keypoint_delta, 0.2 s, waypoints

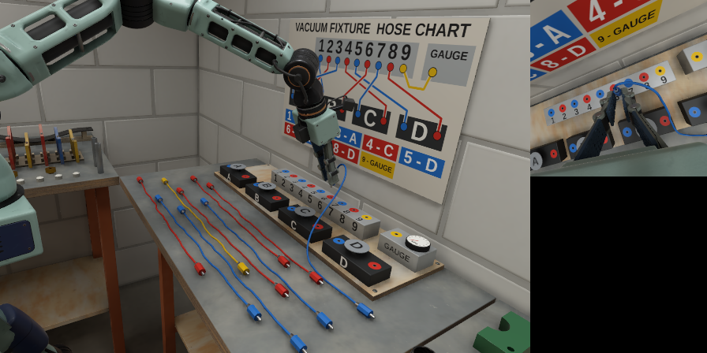R 178 309 841, 36 90 26, 44 9 -90, 14. Base. Camera 1287, 2 36 93, 100 -6 0

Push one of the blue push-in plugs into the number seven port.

R510511492524493487515487514 B500500500
